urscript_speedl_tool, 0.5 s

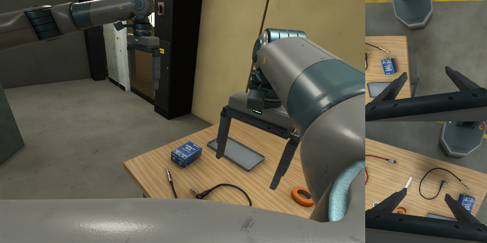R 168 301 352, 0 100 0, -74 0 68, 128. L -136 233 736, 0 100 0, -74 0 67, 128. Camera 1264, 3 48 88, 100 -7 0

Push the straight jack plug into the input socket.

speedl(in_tool([0.000, -0.001, 0.001, 0.00, 0.00, 0.00]), a=5) # right
rq_move(0) # right
speedl(in_tool([0.034, -0.080, 0.028, 0.00, 0.00, -0.25]), a=5) # left
rq_move(160) # left
